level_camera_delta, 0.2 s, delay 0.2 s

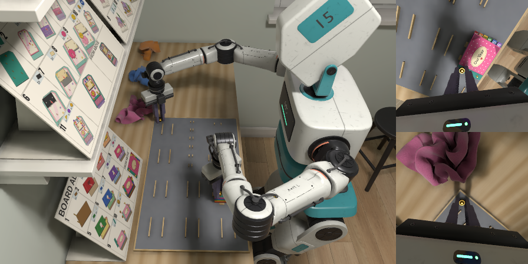R -164 1042 1116, 0 100 1, 86 0 51, 17. L 83 1003 695, 0 100 0, 83 0 56, 17. Base. Camera 1863, 0 71 70, 100 -1 0

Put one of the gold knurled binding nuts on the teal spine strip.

R500500500500500500491 L500502500500502500515 B500500500
